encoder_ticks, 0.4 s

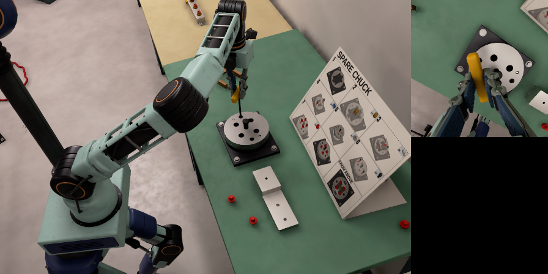R joints 9 56 82 82 125 -87 10, 476 312 178, 0 1 -100, 87 -49 0, 17. Torso joints 330. Base. Camera 416 -611 1015, -5 66 -75, 99 -6 -12
2145,2682,2978,2985,3471,1057,2160,17,330,0,0,2048

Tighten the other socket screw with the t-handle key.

2126,2614,2887,2984,3557,1116,2658,0,329,0,0,2048
